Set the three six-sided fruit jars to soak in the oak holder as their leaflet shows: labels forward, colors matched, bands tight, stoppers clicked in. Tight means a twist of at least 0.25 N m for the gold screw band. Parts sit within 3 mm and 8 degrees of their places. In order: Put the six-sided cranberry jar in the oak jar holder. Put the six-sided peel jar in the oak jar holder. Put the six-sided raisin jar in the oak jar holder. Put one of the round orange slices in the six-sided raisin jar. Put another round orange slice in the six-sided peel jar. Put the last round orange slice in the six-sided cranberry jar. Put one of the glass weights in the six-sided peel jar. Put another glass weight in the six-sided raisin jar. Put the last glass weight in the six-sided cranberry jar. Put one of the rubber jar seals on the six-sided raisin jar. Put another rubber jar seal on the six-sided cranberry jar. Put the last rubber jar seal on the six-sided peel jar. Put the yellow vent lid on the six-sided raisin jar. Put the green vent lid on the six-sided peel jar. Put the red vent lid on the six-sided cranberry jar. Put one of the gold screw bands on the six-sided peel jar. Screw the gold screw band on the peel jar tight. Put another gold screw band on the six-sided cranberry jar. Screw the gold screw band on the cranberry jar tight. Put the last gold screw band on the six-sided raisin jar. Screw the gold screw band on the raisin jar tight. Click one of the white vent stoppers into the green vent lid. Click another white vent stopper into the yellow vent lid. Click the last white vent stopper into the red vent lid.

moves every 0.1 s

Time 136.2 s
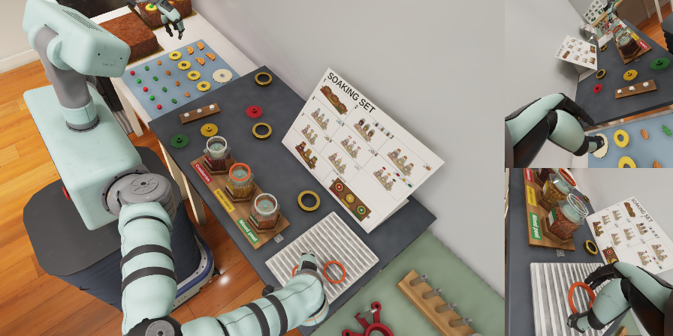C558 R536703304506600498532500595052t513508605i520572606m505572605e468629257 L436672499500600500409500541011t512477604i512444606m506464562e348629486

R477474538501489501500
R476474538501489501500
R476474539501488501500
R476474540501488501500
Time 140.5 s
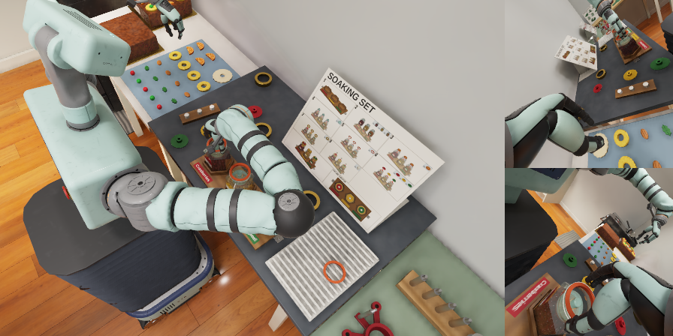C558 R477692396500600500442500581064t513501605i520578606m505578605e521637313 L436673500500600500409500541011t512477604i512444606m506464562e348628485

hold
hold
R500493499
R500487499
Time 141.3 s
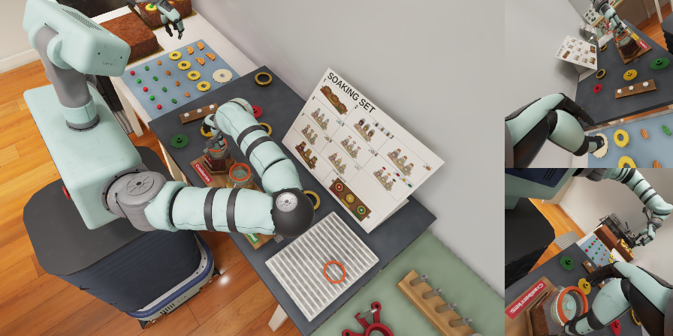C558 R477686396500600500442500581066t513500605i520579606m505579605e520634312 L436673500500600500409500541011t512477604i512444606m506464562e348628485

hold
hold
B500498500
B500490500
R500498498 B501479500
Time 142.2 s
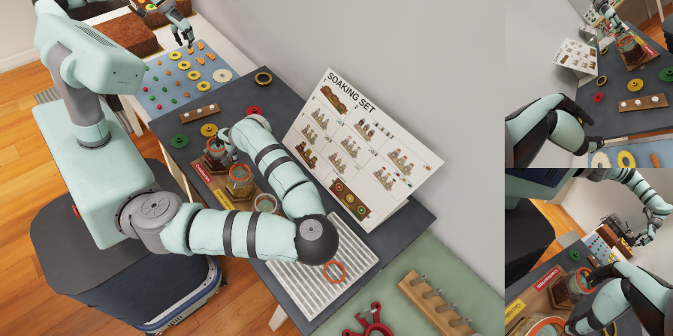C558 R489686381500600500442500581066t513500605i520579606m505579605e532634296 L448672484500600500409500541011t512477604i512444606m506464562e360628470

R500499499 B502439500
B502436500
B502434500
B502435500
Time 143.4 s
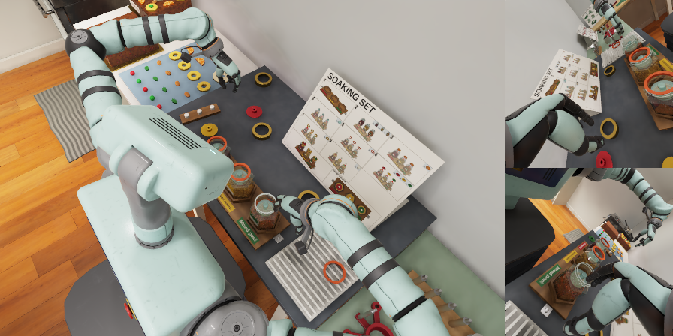C558 R527686332500600501441499581066t513500605i520579606m505579605e570634248 L487672434500600500409500541011t512477604i512444606m506464562e398628421

hold
hold
hold
hold
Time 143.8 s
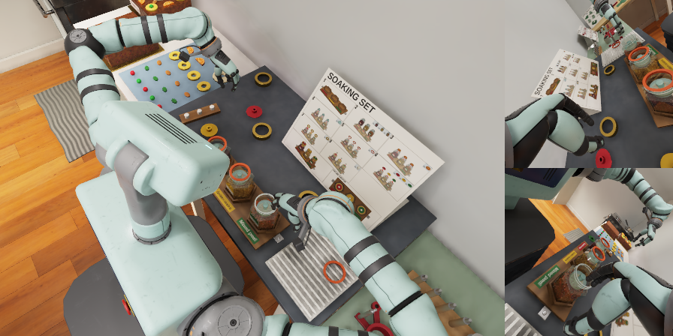C558 R526686333500600500441500581066t513500605i520579606m505579605e570634248 L485673436500600500409500541011t512477604i512444606m506464562e397628421

hold
hold
hold
hold
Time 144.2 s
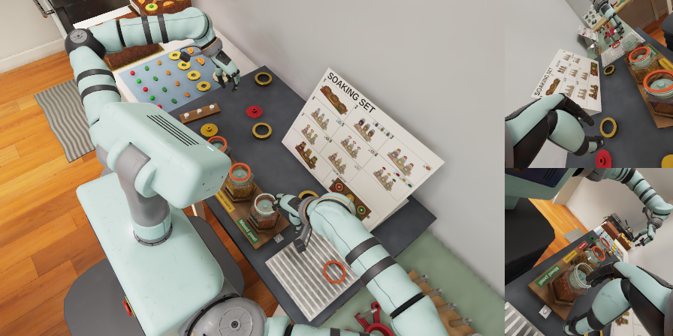C558 R526686333500600500441500581066t513500605i520579606m505579605e570634248 L486673436500600500409500541011t512477604i512444606m506464562e398628421

R499493499
R500487498i500499500
R504482495t500501500i500501500m500499500
R510483491t500500499i500500499m501500500
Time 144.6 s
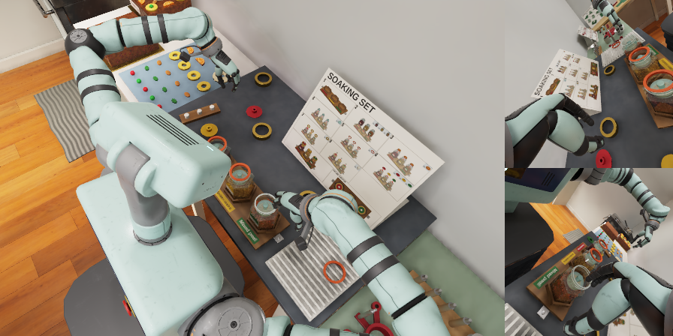C558 R527682332500600500441500581066t513500605i520579606m505579605e569632247 L486673436500600500409500541011t512477604i512444606m506464562e397628421

R520500484501500499500t500500499m501500500
R528520478t500499500i500499500m500501500
R532529475501501499500m499500500
R534531474501501498500
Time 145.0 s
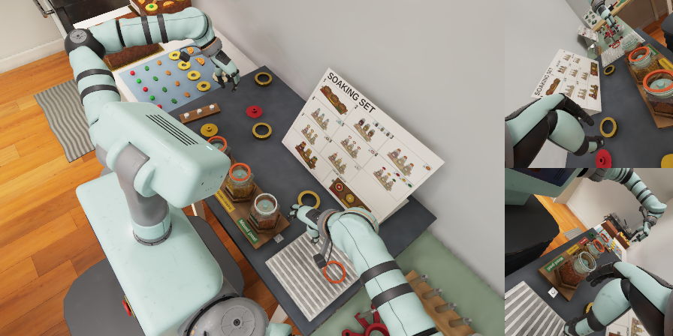C558 R538688324501600502442499581067t513499604i520579605m506579605e567636234 L486673436500600500409500541011t512477604i512444606m506464562e397628421

R533532474
R532531474500500498500t500501500
R531530476501500498500
R529528478
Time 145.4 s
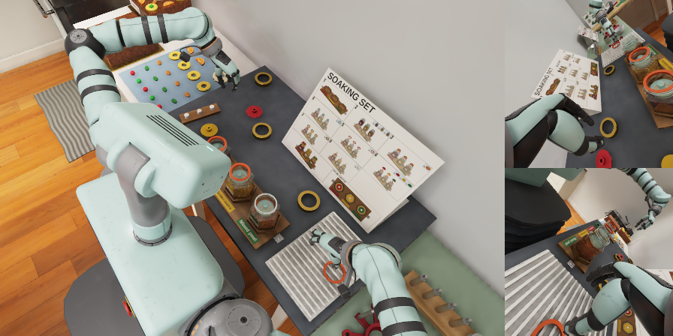C558 R553702313503600503442499581066t513500604i520578606m505579605e562641224 L486672436500600500409500541011t512477604i512444606m506464562e397628421

R524524481500500498500
R518521486
R511516491
R504510495e502502501
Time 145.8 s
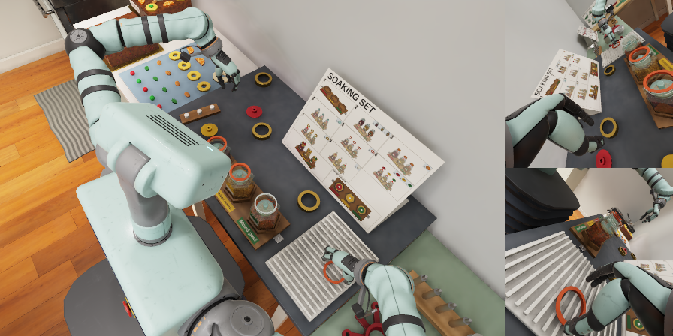C558 R562712307505600504442500581066t513500604i520578606m505579605e561644221 L486672435500600500409500541011t512477604i512444606m506464562e398628421

R501505498e502500502
Re502500502
hold
hold
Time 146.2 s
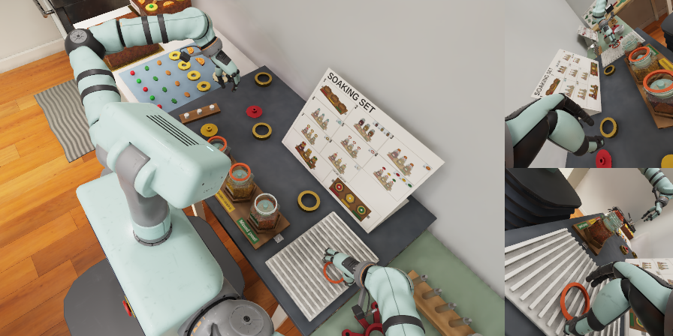C558 R562714307505600503442500581066t513500604i520578606m505579605e561644221 L486672436500600500409500541011t512477604i512444606m506464562e398628421

R498502500
R496506502
R497507501
R499507500
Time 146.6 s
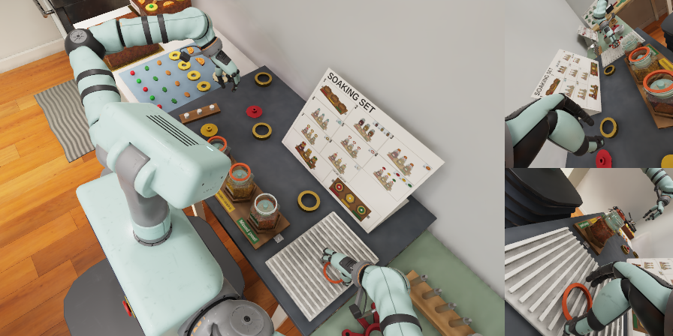C558 R561716307505600503442500581066t513500604i520578606m505579605e562645222 L486672436500600500409500541011t512477604i512444606m506464562e398628421

R499506499
R499503499
R500501499
hold
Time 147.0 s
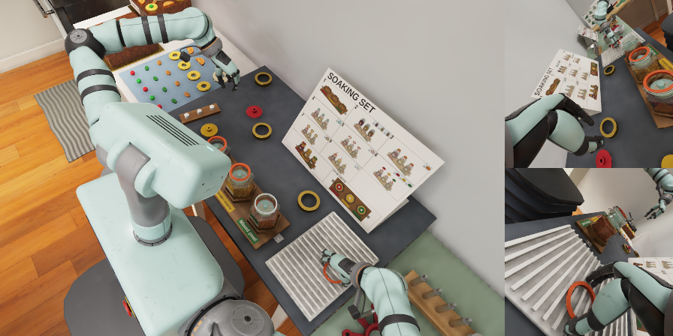C558 R561719307505600503442500581066t513500604i520578606m505579605e562646222 L486672436500600500409500541011t512477604i512444606m506464562e398628421

hold
Rt500503500i500499500m500497500
Rt500505500i500497500m500495500
Rt500505500
Rt500505500i500496500m500495500
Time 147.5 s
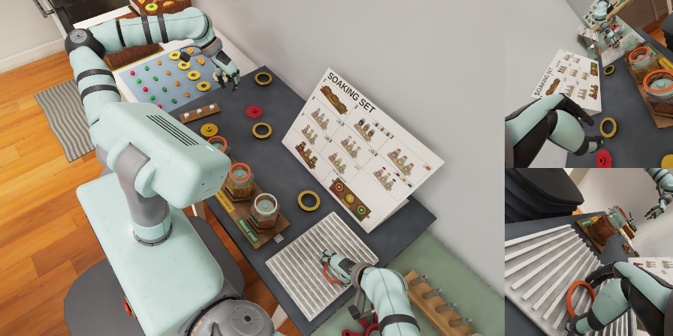C558 R561719307505600503442500581059t513504604i520576606m505575605e562646222 L486672436500600500409500541011t512477604i512444606m506464562e398628421

Rt499500500i500497500m501500500
Rt500499500i500496500
Rt500499500i500497500m500501500
Rt500503500i500501500m500499500
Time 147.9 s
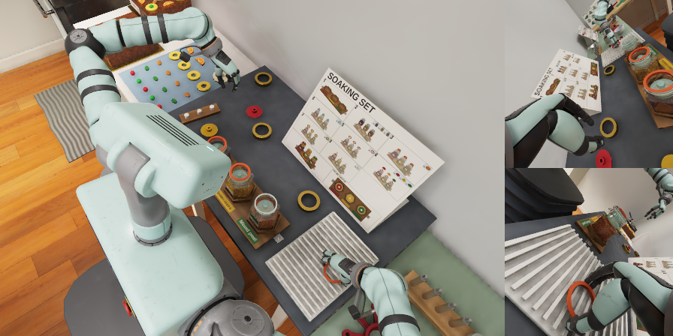C558 R561719307505600503442500581057t513504604i520573606m506575605e562646222 L486672436500600500409500541011t512477604i512444606m506464562e398628421

Rt500505500i500501500m500498500
hold
Ri500499500m500498500
Rm500497500
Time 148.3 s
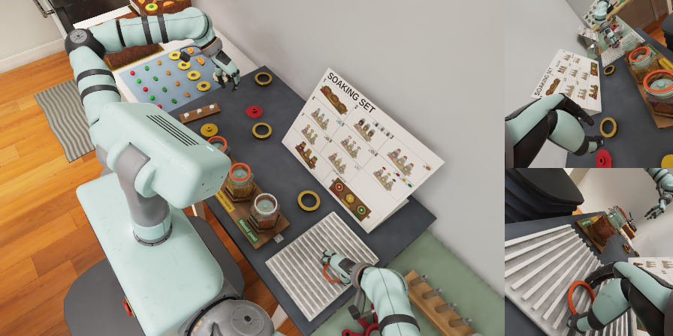C558 R561719307505600503442500581054t513507604i520574606m506574605e562646222 L486672436500600500409500541011t512477604i512444606m506464562e398628421

Rt500502500i500498500
Rt500502500m500497500
Rt500503500
R499498500i500499500
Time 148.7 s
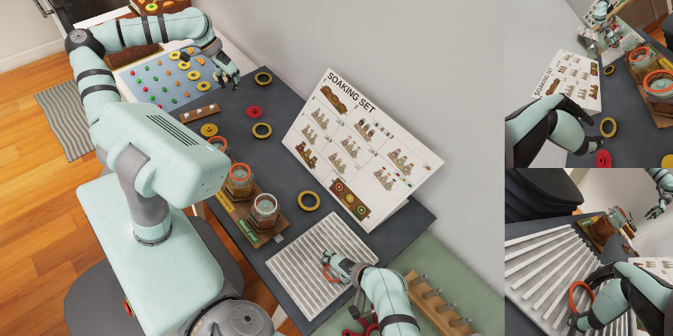C558 R561719307505600503442500581050t513509604i520572606m506571606e562646222 L486672436500600500409500541011t512477604i512444606m506464562e398628421

R499495500i500499500
R499491499m500498500
R498484499i500499500
R497479501
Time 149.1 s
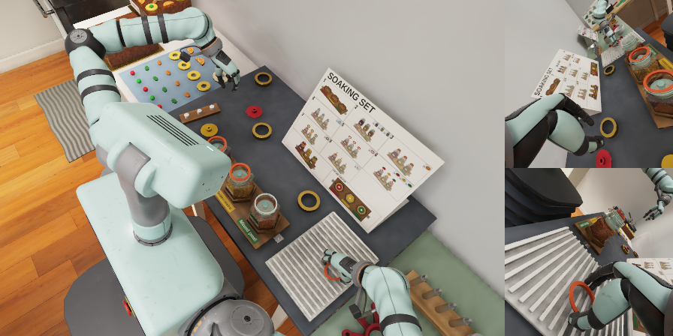C558 R561715307505600503442500581048t513510604i520571606m506570606e562644222 L486672436500600500409500541011t512477604i512444606m506464562e398628421

R491476507
R483476513
R476476519500500501500
R471475524
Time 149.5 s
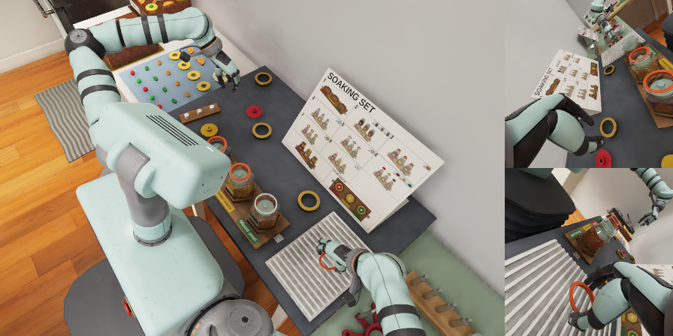C558 R555705313505600503442500581048t513510604i520571606m506570606e563642224 L486672435500600500409500541011t512477604i512444606m506464562e398628421

R468474527500500501500
R466474528499500501500e513491530
R466474527499500502500
R466474527
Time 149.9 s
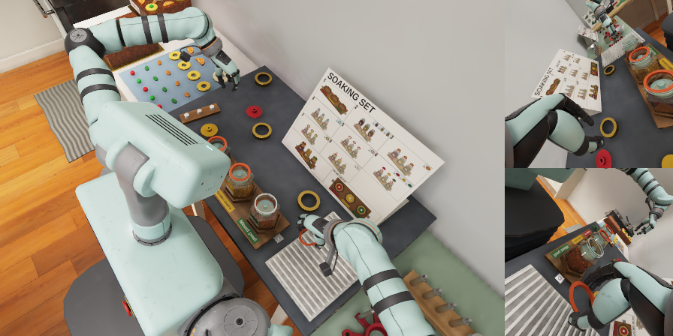C558 R540694325503600501442501581048t513510604i520571606m506570606e568638236 L486672436500600500409500541011t512477604i512444606m506464562e398628421

R465478528
R464483529500500502500
R464489529
R467494527
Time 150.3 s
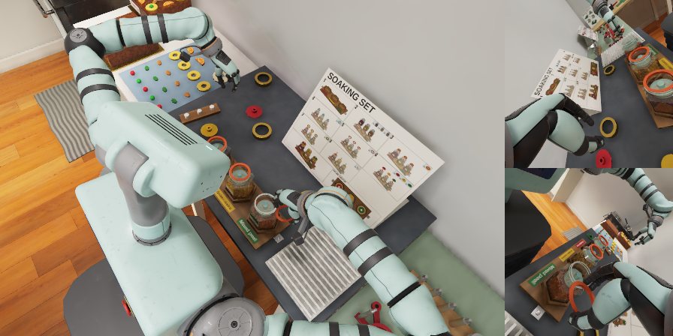C558 R525687338502600500442501581047t513510604i520571606m506570606e571634255 L486673436500600500409500541011t512477604i512444606m506464562e398628421

R472497522500500501500e500494538
R478500517
R486504510
R493505504501500501500
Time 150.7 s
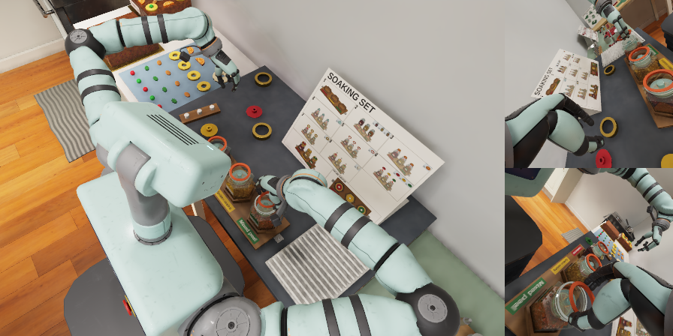C558 R515687347501600500442501581047t513510604i520571606m506570606e571633269 L485673436500600500409500541011t512477604i512444606m506464562e397629421

R497504500
hold
R500499499t500499500
Rt500501500
